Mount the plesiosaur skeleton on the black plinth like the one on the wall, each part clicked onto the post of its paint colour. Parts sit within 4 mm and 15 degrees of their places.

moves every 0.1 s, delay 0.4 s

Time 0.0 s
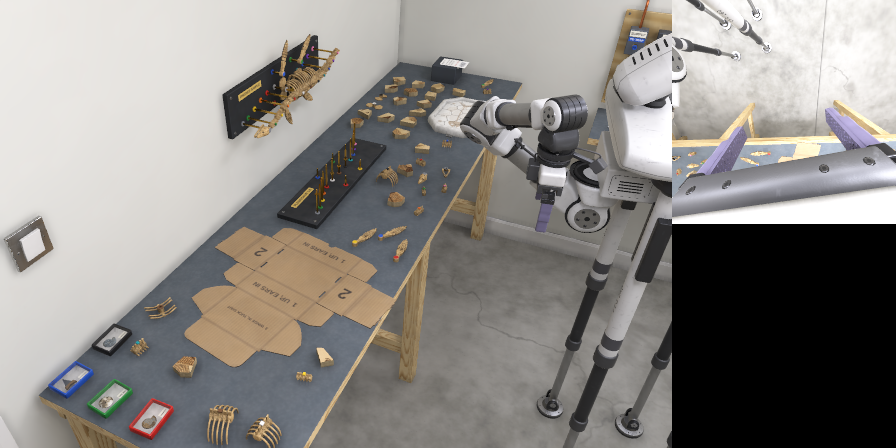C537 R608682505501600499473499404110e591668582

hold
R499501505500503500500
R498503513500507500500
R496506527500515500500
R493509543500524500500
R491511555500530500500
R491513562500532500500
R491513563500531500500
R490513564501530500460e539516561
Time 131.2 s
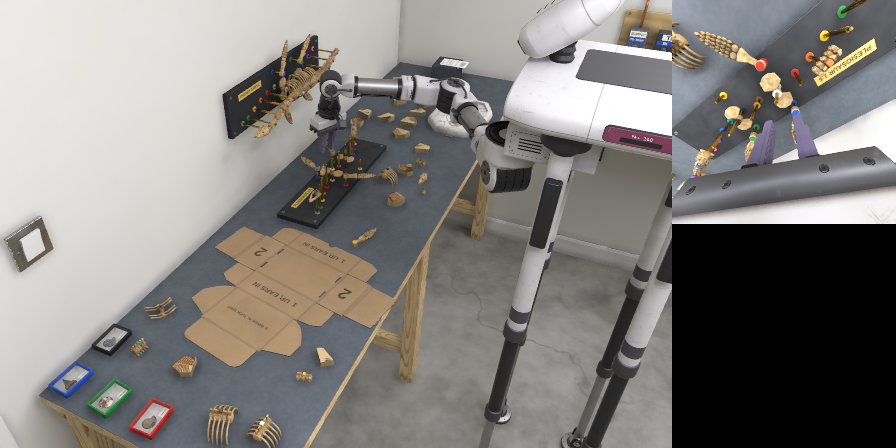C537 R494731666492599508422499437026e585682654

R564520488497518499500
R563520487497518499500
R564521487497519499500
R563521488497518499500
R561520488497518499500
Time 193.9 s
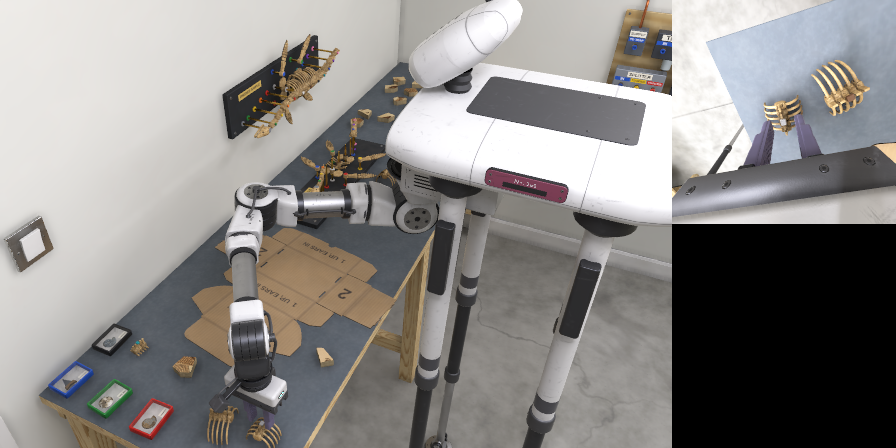C537 R460751426501600499412501548030e454684516

hold
R500500500500500501470
hold
hold
hold
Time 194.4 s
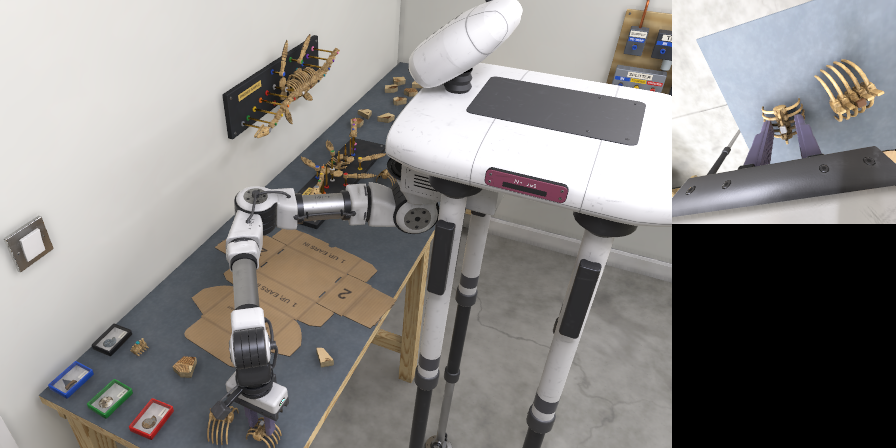C537 R460755426501600499412501548030e454686516

hold
hold
R500498500
R500490500
R500481500
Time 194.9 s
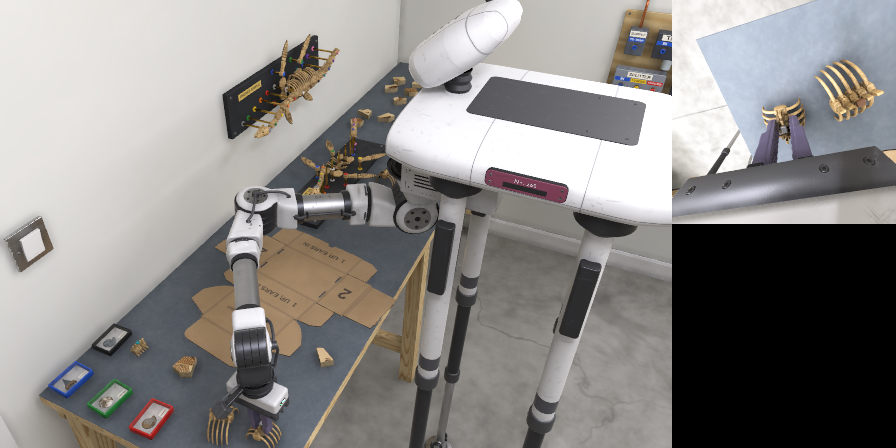C537 R460755426500600499412500548017e454686516

R500476500
R500477500
R500485500
hold
hold
hold
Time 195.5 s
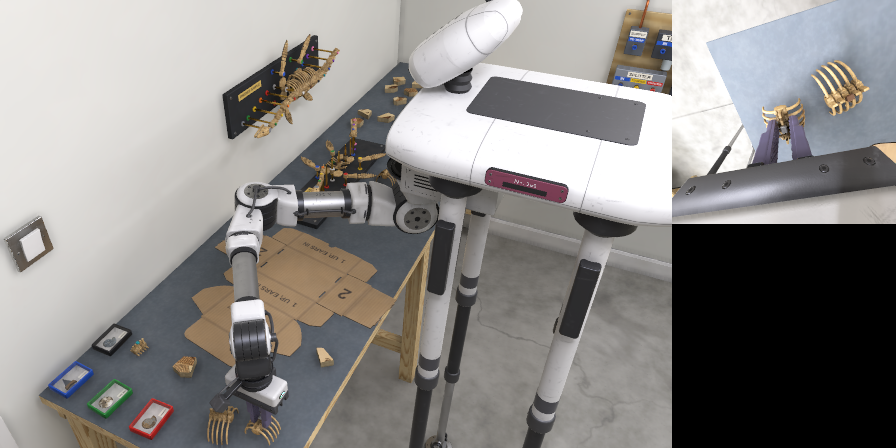C537 R460748426500600499412500548016e455683516

R500495504
R500490512
R500487529e497496529
R501488546
R502490558
R503491563
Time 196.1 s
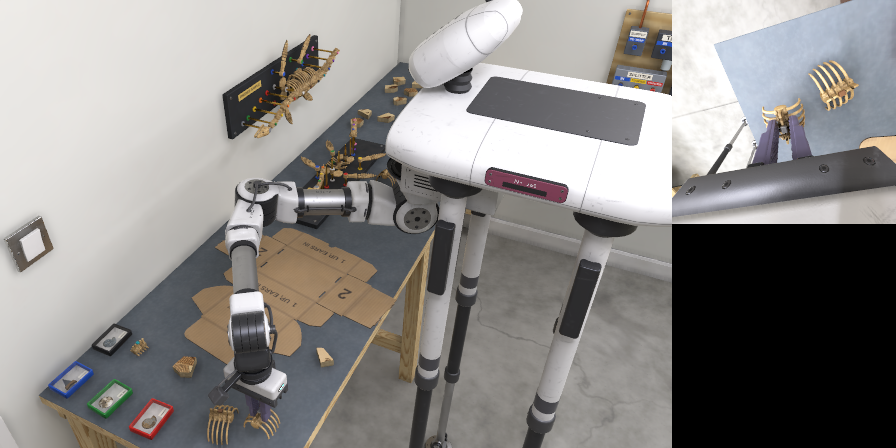C537 R460744427500600500412500548016e455680517

R504492566501499499500
R505492567
R505492567
R505493566
R505493566e530502566
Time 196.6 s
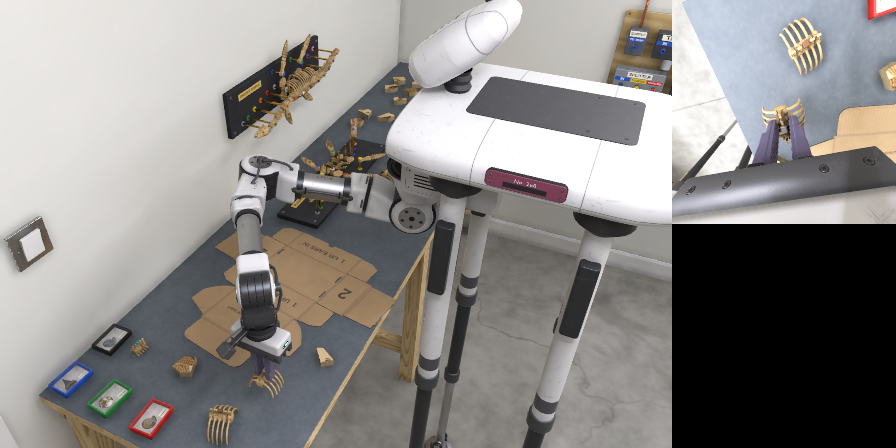C537 R461739446500600499412500548016e455677540

R506494567e537504567
R506493567e543507564
R507493566e550506562
R507494566e556507557
R507494566e562509553
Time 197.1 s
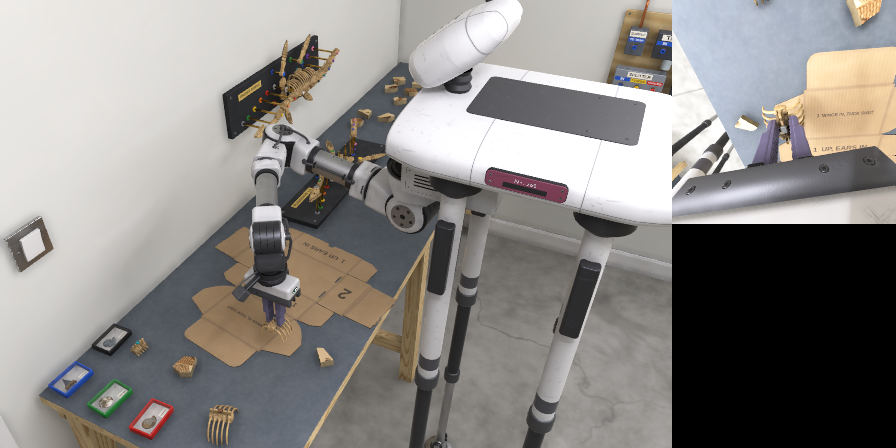C537 R464734483500600499412500547016e466675574

R507493566
R507493566
R507494566
R508494566500500500500e576505525
R508494566e576498517
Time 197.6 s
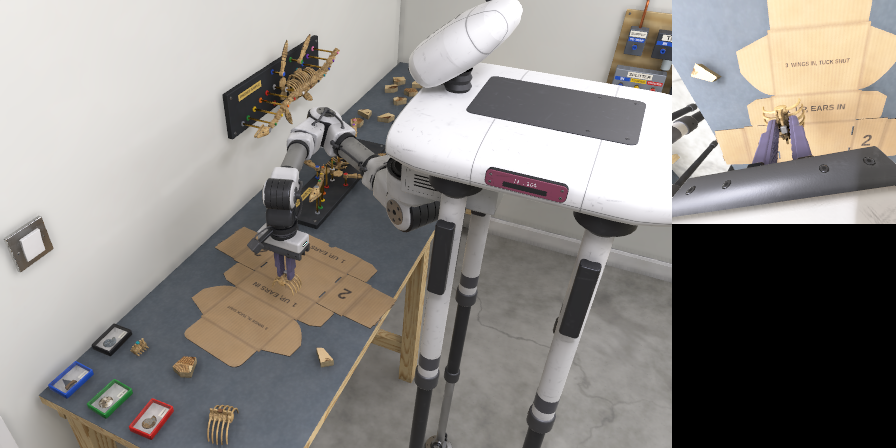C537 R468731517500600499412500547016e493679604

R508494567e574495510
R509494566e569488502
R509494566e561493498
R510494565e553501496
R510495565e547493492
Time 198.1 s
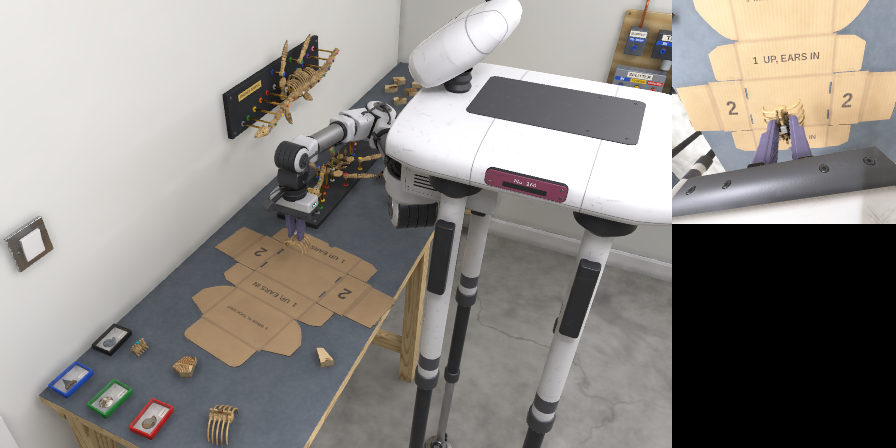C537 R473728551500600499412500547016e531683619

R510495566e541491491
R510494566e531497492
R510494565e523503494
R511496565e520489492
R511496565e515487493
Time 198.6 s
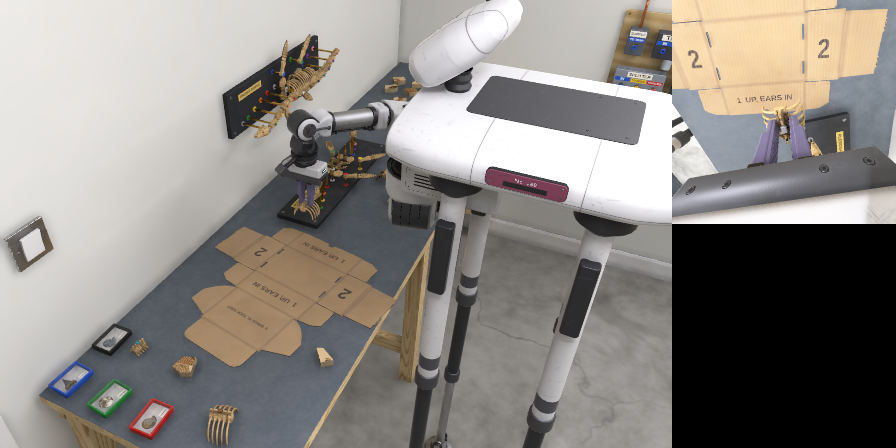C537 R479725584499600499412500547016e562681617

R512495565e510492495
R512497565
R512498565
R512499565501499500500
R512502563
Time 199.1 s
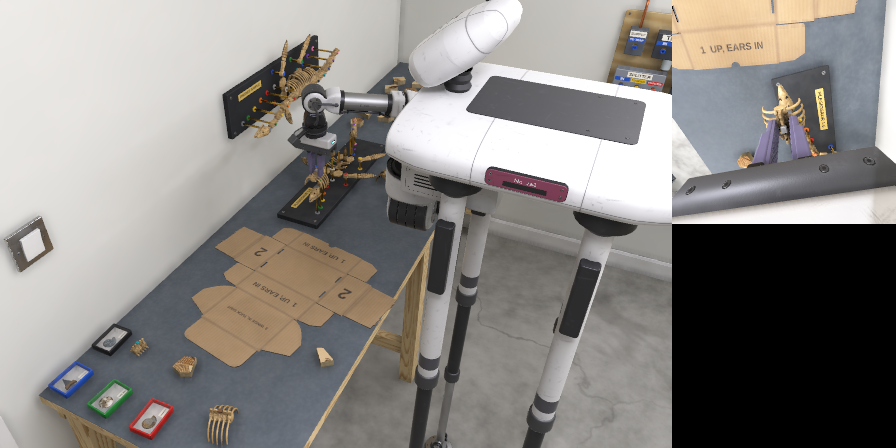C537 R485722618499600499412500547016e575677613

R511509554
R508514543
R504518525
R500518510
R499513501
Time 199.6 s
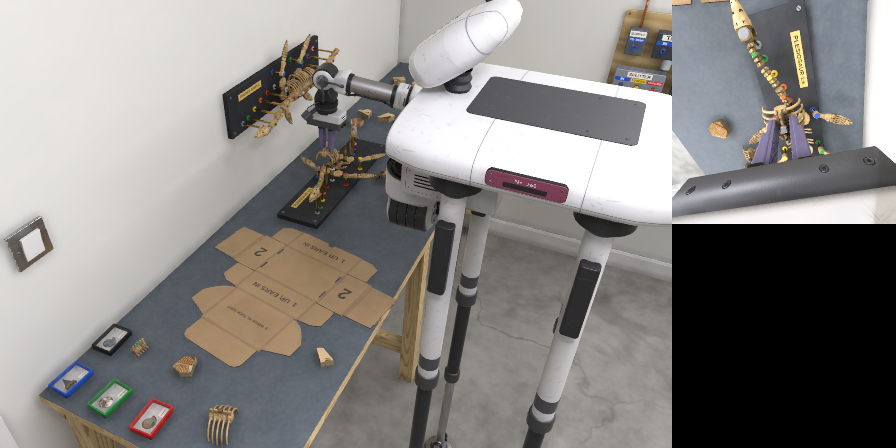C537 R493721651499600499411499546016e574678614

R499505500
hold
hold
hold
R500508500
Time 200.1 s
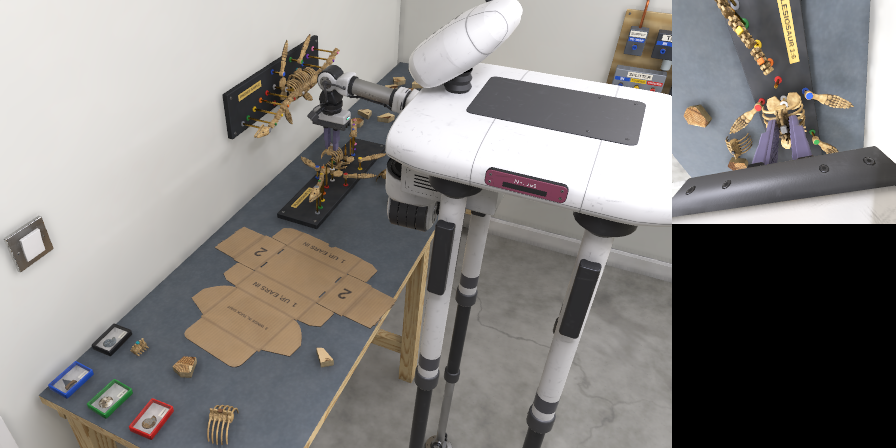C537 R496729663499600500411499546016e572682615

R500516500
R500517500
R500511500500500499500
R500505500
hold
hold
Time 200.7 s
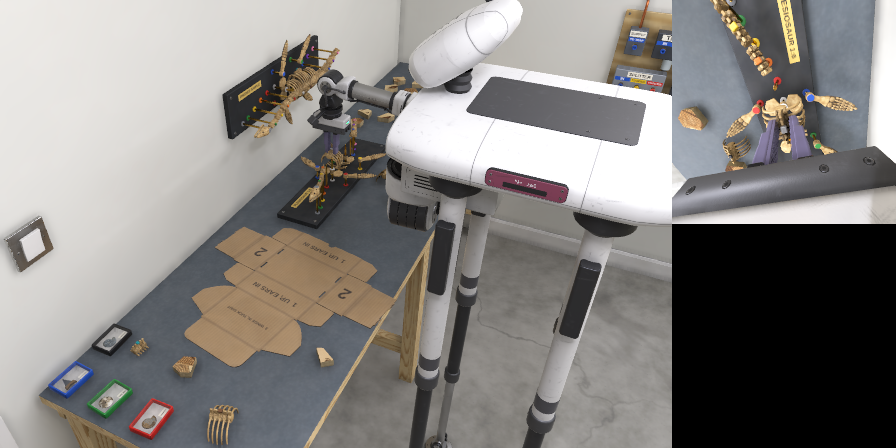C537 R496733663499600500411499546016e572683615

hold
R500505500
R500510500
R500514500
R500519500
R500520500
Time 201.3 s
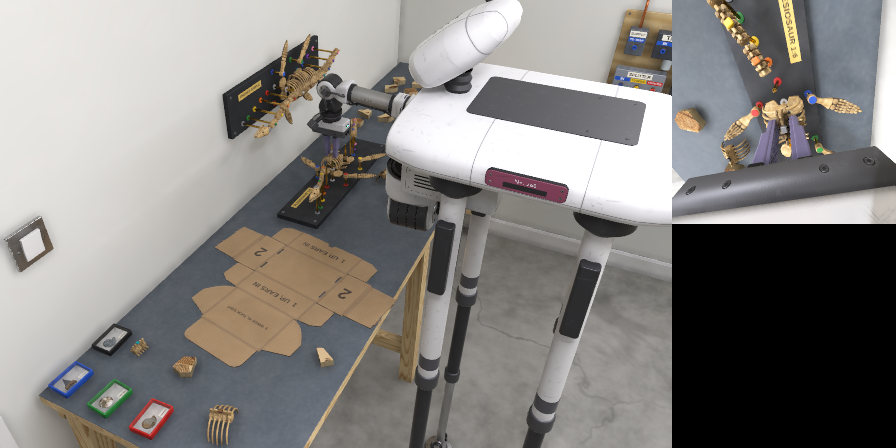C537 R496735663500600500411500546016e572685615

R500518500
R500512500
R500505500
R500501500
R500499500
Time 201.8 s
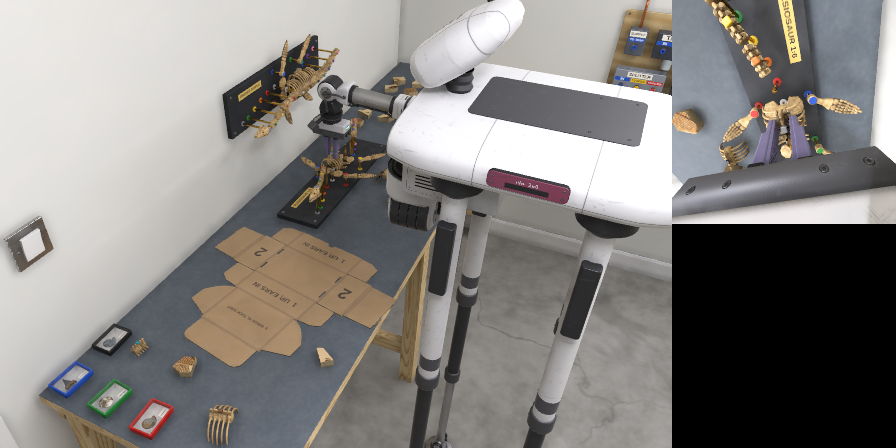C537 R496736663499600501411499546016e572685615

hold
R499498500
hold
hold
hold
R500500500500500500500
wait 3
R500500500500500500510
hold
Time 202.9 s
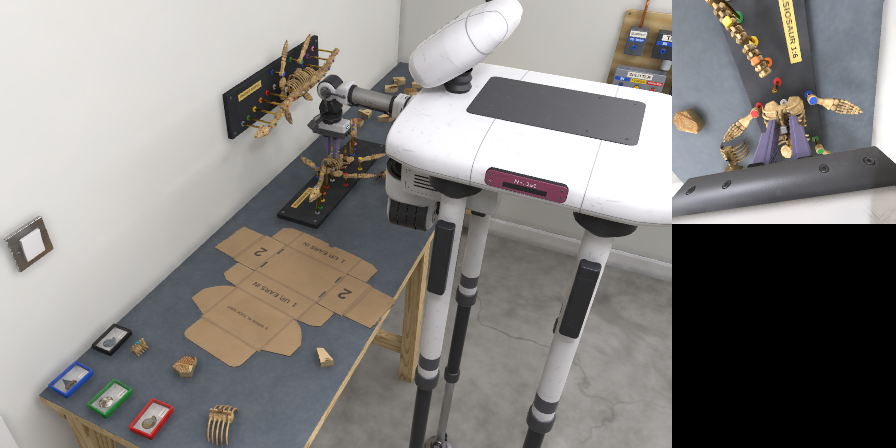C537 R496736663499600500411499546016e572685615

hold
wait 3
R500497500
R499489499
R496482494
R489481483
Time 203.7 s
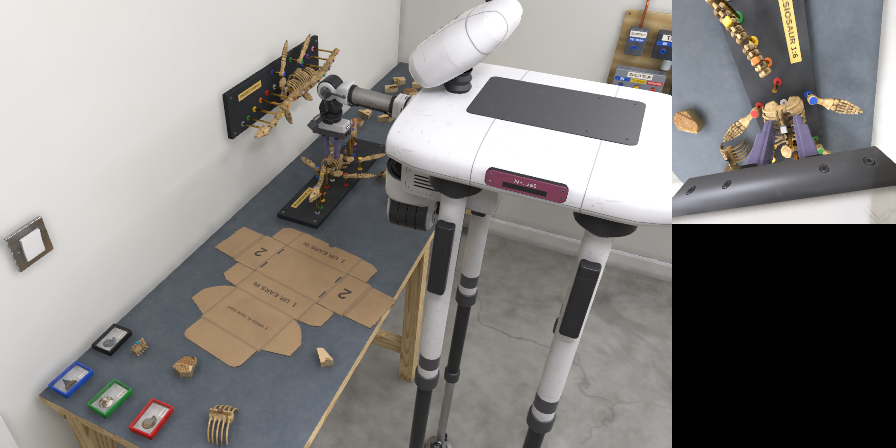C537 R496736663499600500411499546026e572685615

R481486469499501500500
R472492456
R468498448500501500500
R466503445500501500500
R466505444
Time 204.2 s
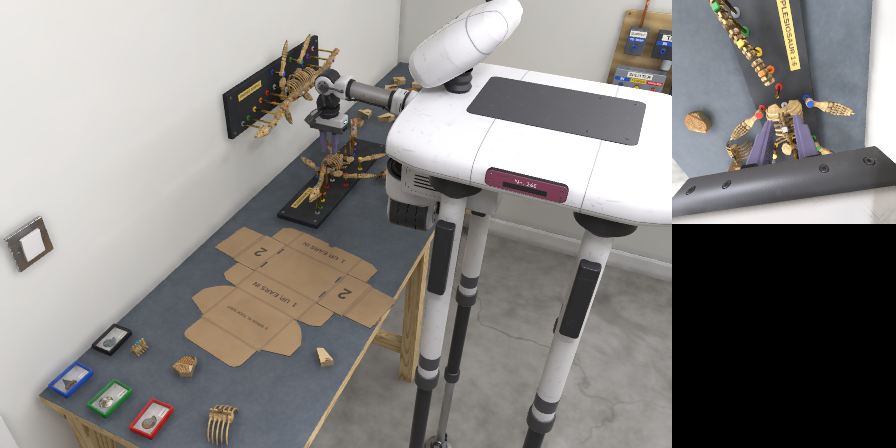C537 R493729658499600500411499546026e572682615

R466506444499501500500
R466506444500501500500
R465507445500501500500
R465507445499501500500
R466507445499501500500
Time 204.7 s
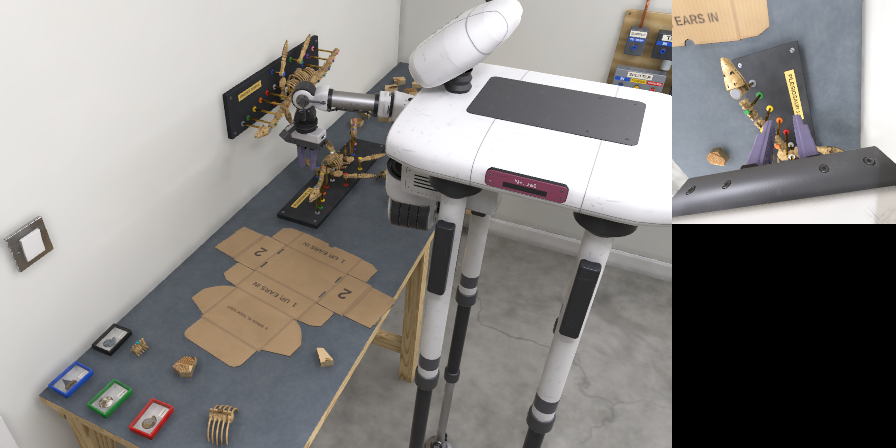C537 R476729632500600500412500548026e565680617

R466508445500501500500
R466508445500501501500
R466508445500502501519
R466508445
R466508444
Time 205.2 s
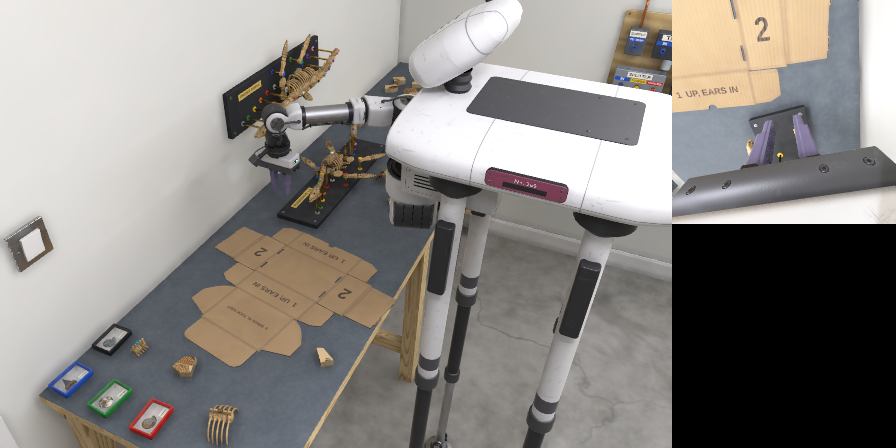C537 R457733604500600500413500550026e548679619

R466508444499501500500e446505486
R466508445e444506481
R466508445500501500500
R466508445500501501500
R466508445500501501500
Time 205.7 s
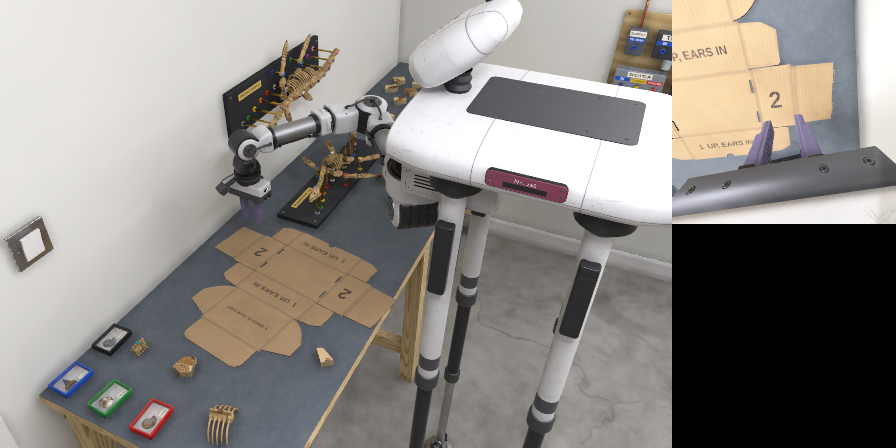C537 R439737576500600500414500552037e523678617

R466509445
R466509445500501500500
R466508445
R466508445500501501500
R466509445500501501500
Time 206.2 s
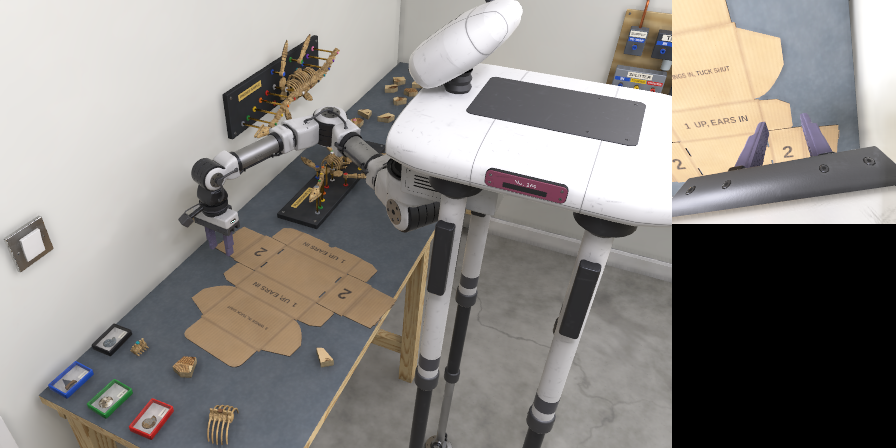C537 R421741548500600500415500553045e495680605

R466509445500502501500
R465508445
R465508445
R466508446499501501500
R468508448
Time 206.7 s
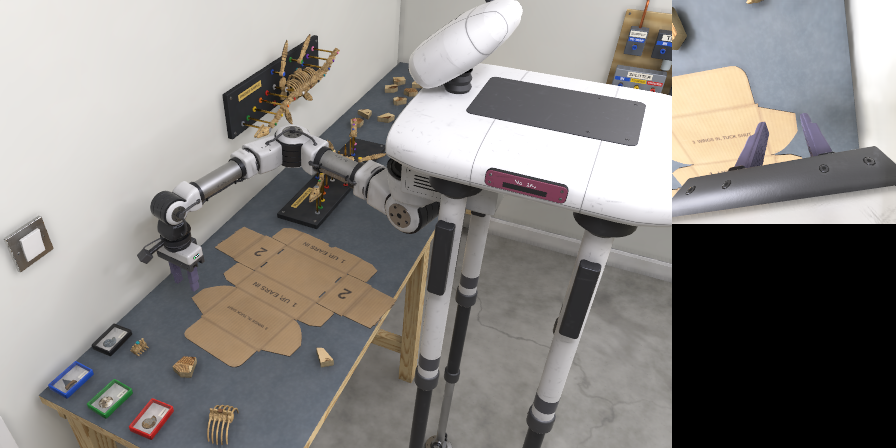C537 R403746520501600500417501555045e471683583

R472507456500501501500
R479505468
R487503482
R494501493
hold
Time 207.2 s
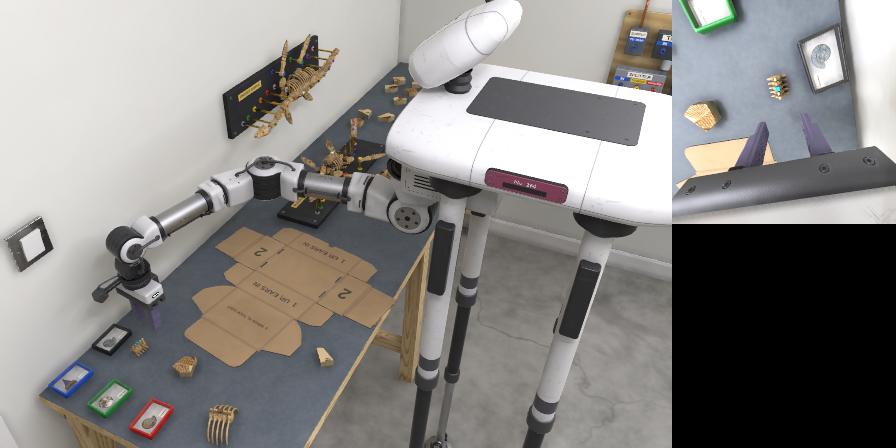C537 R386750492501600499418501557045e456687553

hold
R500507501
R500514502
R500521502
R500521501
R500520500
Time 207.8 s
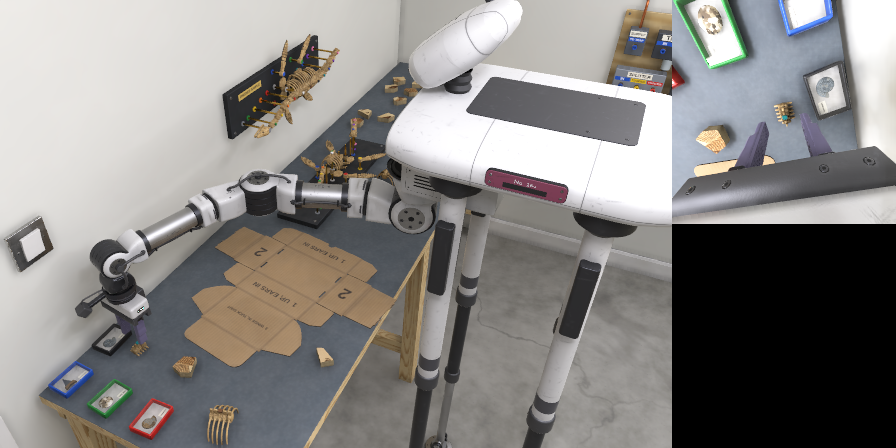C537 R381751486500600499418500557045e454689539

R500516500
R500511501
R500507500
hold
hold
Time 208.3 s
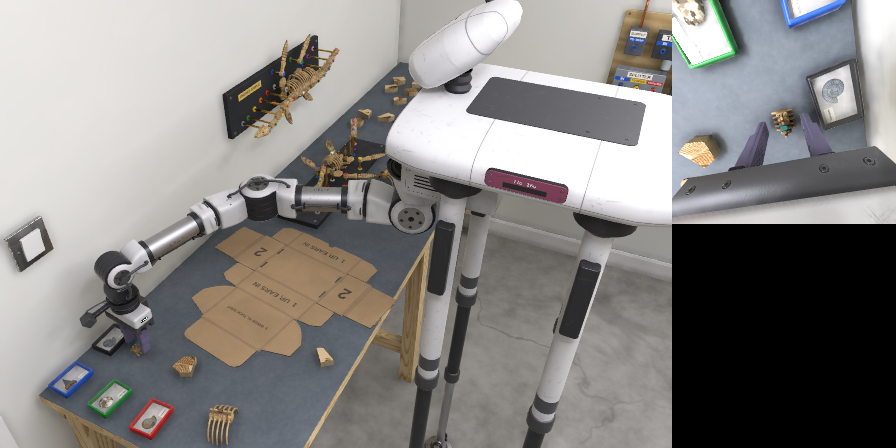C537 R381759486500600499418500557045e454694540

R500501500500499500460
R500501500500499500460
R500501500500500500460
R500501500500500500460
hold
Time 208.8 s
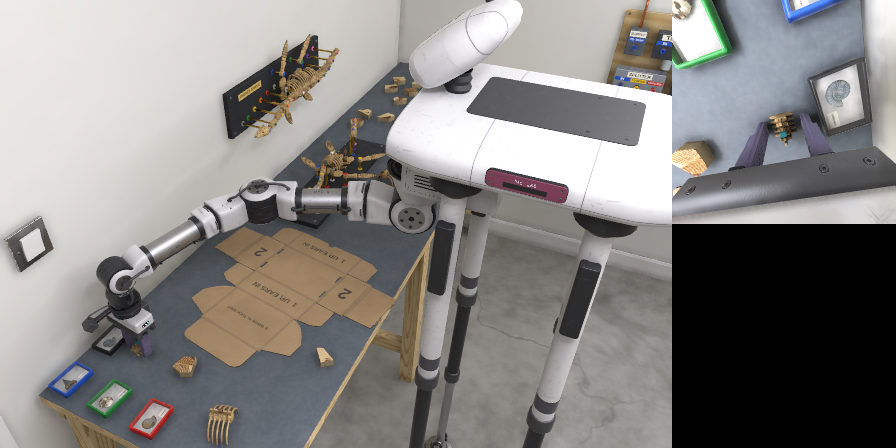C537 R381763486500600499418500557045e454695539

hold
R499499500
R499491500
R500482500
R501475500
R501476500
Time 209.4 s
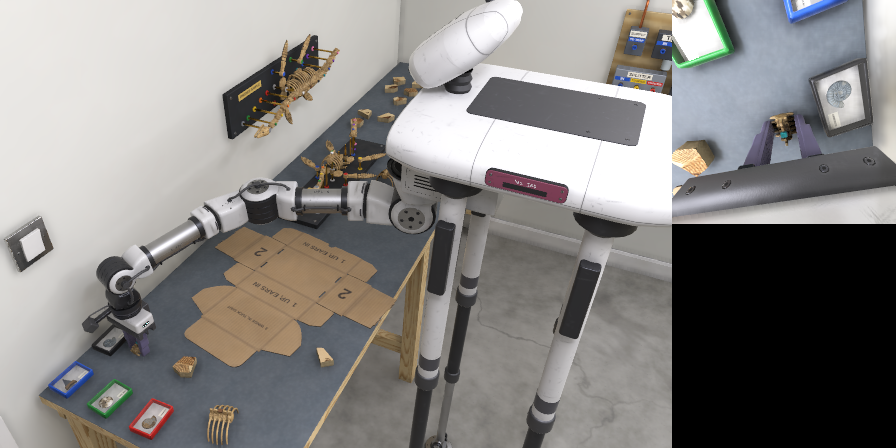C537 R381763486500600499418500557030e454695539

R499485500
R500495500
R500500500
hold
R500499501
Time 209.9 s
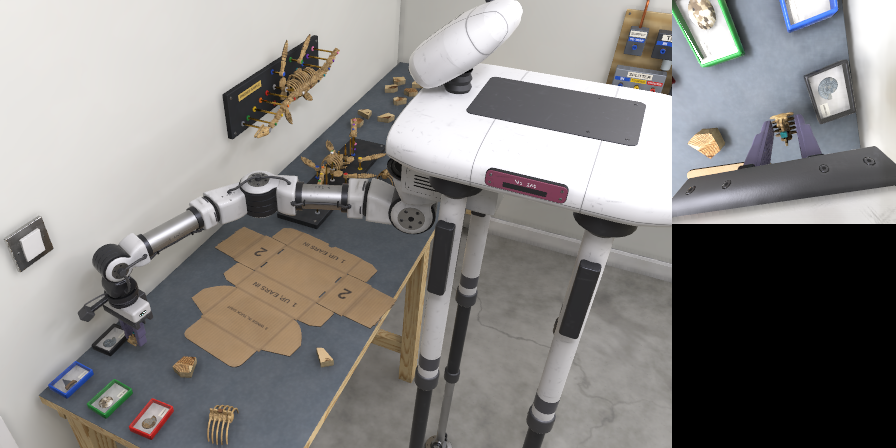C537 R381754486500600499417500556030e454691540

R503495504
R508489510
R518486525
R529487540500499500500
R536489551500498499500
R539489555500498499500
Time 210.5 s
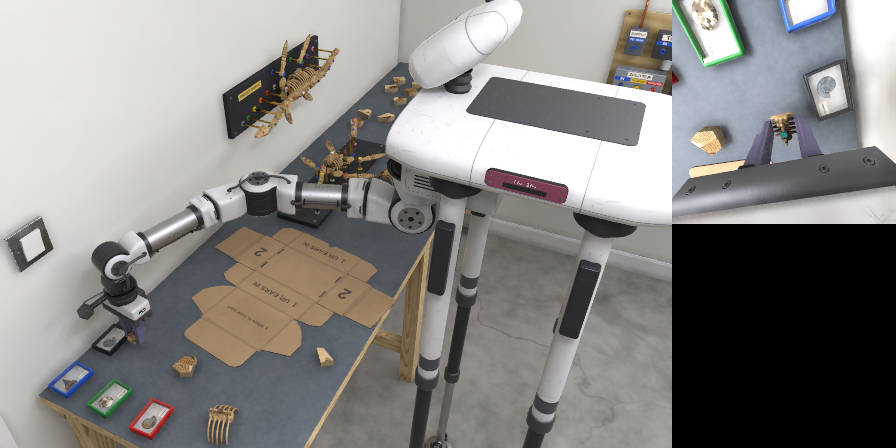C537 R381753487500600499417500556030e454690541

R539489556500498499500e530493563
R539490557500498499500e535494560
R539491558500498499500e539494556
R539491558500498499500e542495552
R538491558
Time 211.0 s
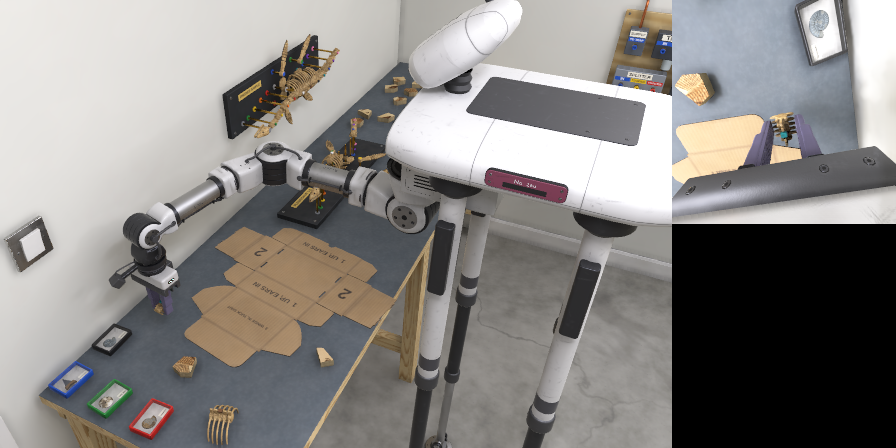C537 R396746506499600499416500555030e462684568

R538491558500498499500
R538491558
R537491558500498499500
R536491559501498499500
R536492559501498500500
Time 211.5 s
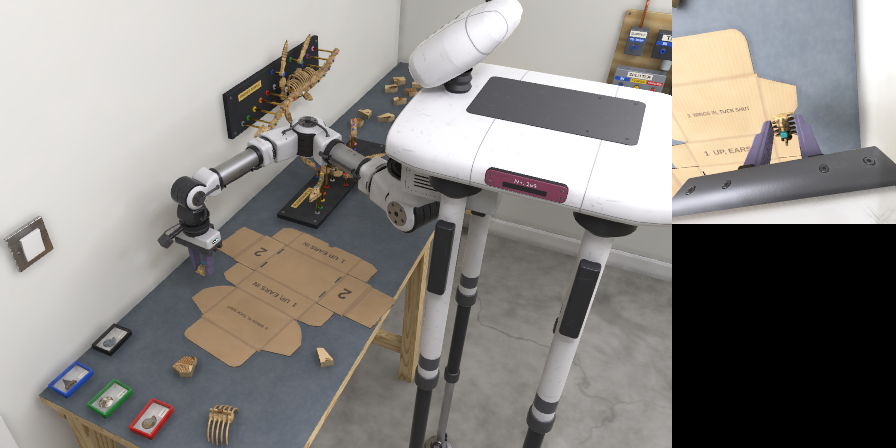C537 R416741535499600499415500552030e483681596

R536492559500498500500
R536492558
R536492558500498499500
R535492558e555502509
R534492559501498499500e553505506
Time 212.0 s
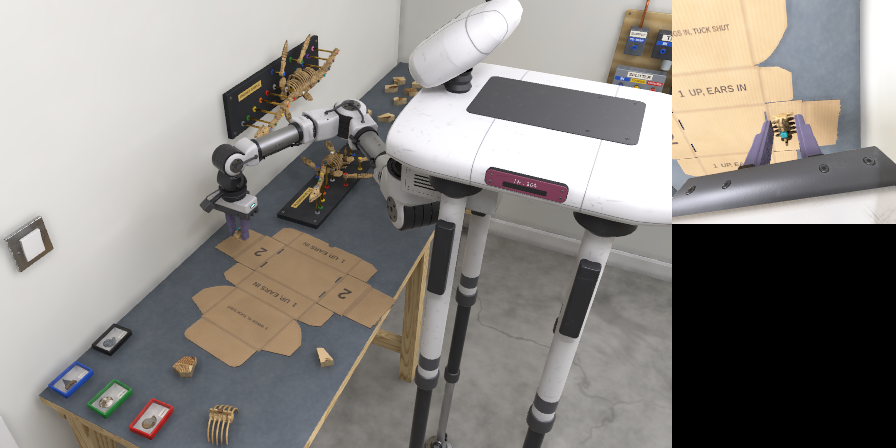C537 R436737564500600500413500549030e511678613

R534492560500498500500e550504502
R534492560500498500500e547501499
R534492559e542501497
R534492559501498499500
R534493560
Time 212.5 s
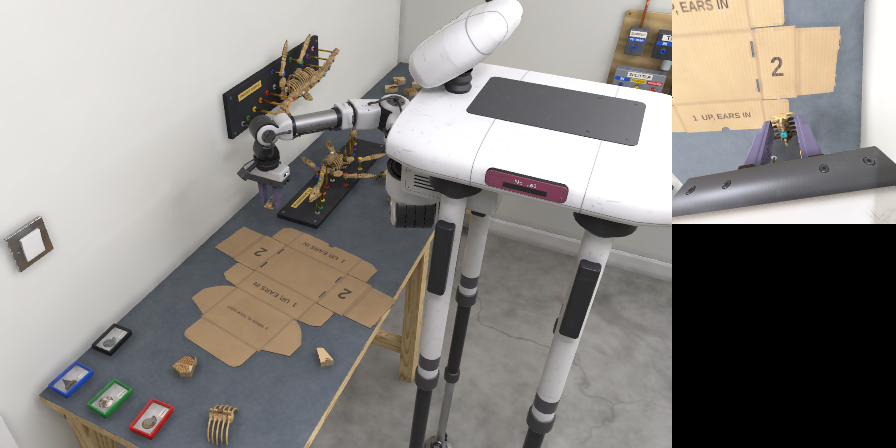C537 R455733594500600500411500546030e541679619

R533493560501498500500
R533493560501498500500
R532493560500498500500
R532494560500498500500
R532495561501498500500
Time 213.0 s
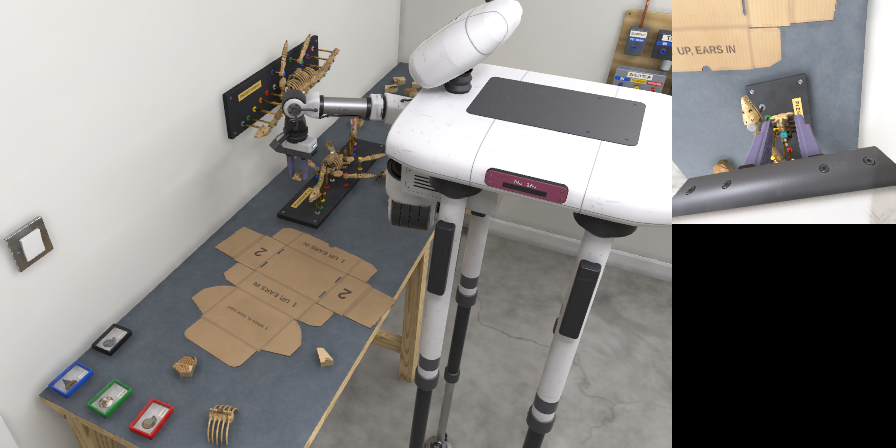C537 R473729624500600500410500543030e562680617

R532495561501498499500
R531495561501498499500
R530497561
R530501562501498500500
R528505560501498500500
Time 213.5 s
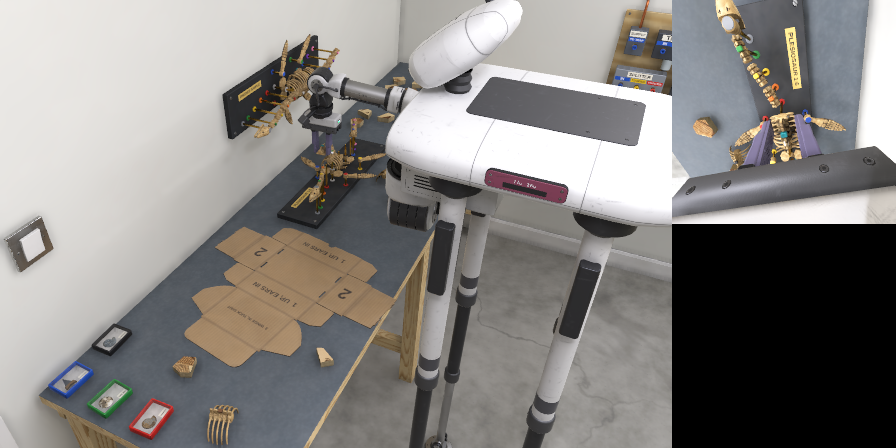C537 R490725655499600500408499540030e571680615

R523514550
R516522537
R508526520501499499500
R501522508
R499514502
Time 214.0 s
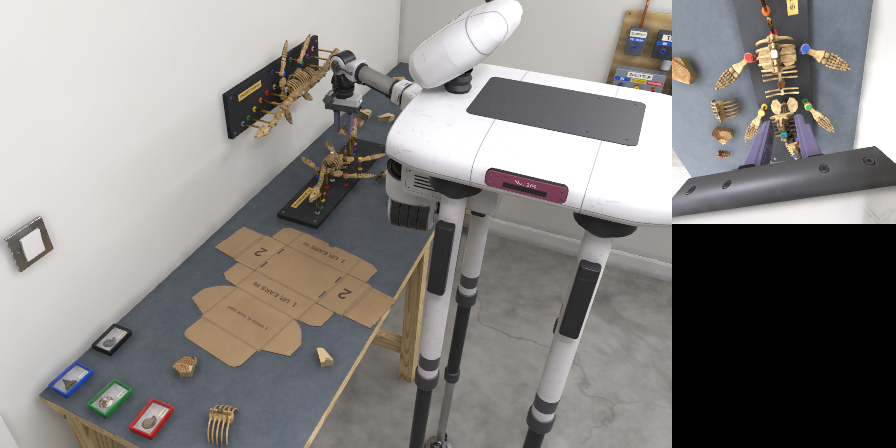C537 R507725685499600500407499537030e564680617

hold
hold
hold
R499502499499501501500
R499504499
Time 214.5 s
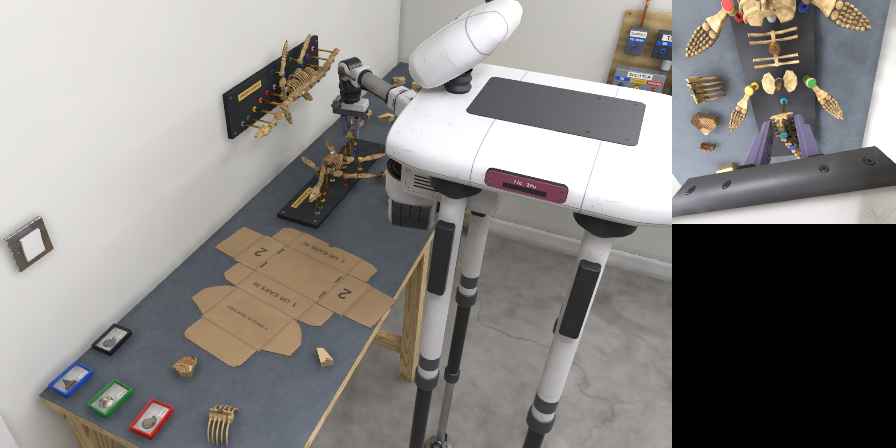C537 R512735695500600501407500536030e559685618

R500507499
R500507500499500500500
R500505500
hold
R500501500
